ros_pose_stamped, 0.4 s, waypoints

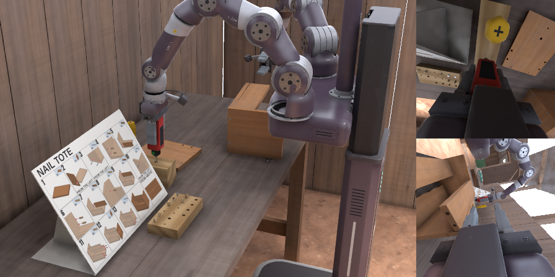R 296 -317 1001, -6 100 -1, 0 1 100, 40. L 468 241 918, 2 0 -100, 3 -100 0, 46. Base. Camera -274 1684 1663, 33 -84 -42, -93 -37 0
right_pose: {position: {x: 0.2962, y: -0.3170, z: 1.0011}, orientation: {x: 0.021, y: -0.709, z: -0.704, w: 0.020}}
right_gripper: {position: 0.0400}
left_pose: {position: {x: 0.4684, y: 0.2408, z: 0.9180}, orientation: {x: -1.000, y: -0.014, z: -0.011, w: 0.000}}
left_gripper: {position: 0.0461}
base: {forward: 0.0000, left: 0.0000, turn_left: 0.000}

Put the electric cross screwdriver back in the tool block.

right_pose: {position: {x: 0.2962, y: -0.3171, z: 1.0011}, orientation: {x: 0.021, y: -0.709, z: -0.704, w: 0.020}}
left_pose: {position: {x: 0.4688, y: 0.2407, z: 0.9192}, orientation: {x: -1.000, y: -0.014, z: -0.010, w: 0.001}}
left_gripper: {position: 0.0641}
base: {forward: -0.0002, left: 0.0000, turn_left: 0.000}
